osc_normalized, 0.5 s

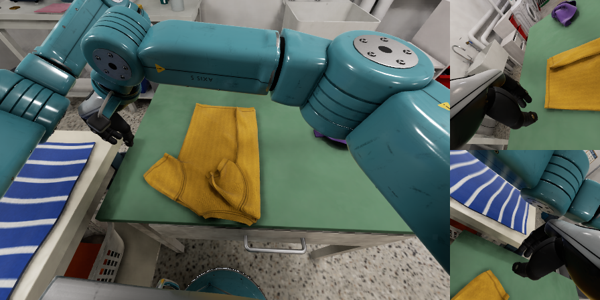R 408 261 968, 0 0 -100, 21 98 0, 22, tips 15 28 124, 21 65 126, 4 65 125. L 683 210 972, 0 0 -100, -60 80 0, 20, tips 15 -29 124, 21 -64 126, 4 -64 126. Base. Head 6 53. Camera 183 8 1257, 60 6 -80, 10 -100 0

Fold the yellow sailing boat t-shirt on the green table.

[0.000, 0.000, 0.000, 0.000, 0.000, 0.000, 0.54, 0.000, 0.000, 0.000, 0.000, 0.000, 0.000, 0.000, 0.000, 0.000, 0.000, 0.000, 0.000, 0.000, 0.000, 0.000, 0.57, 0.000, 0.000, 0.000, 0.000, 0.000, 0.000, 0.000, 0.000, 0.000, 0.000, -0.001, -0.115, 0.000, 0.000]
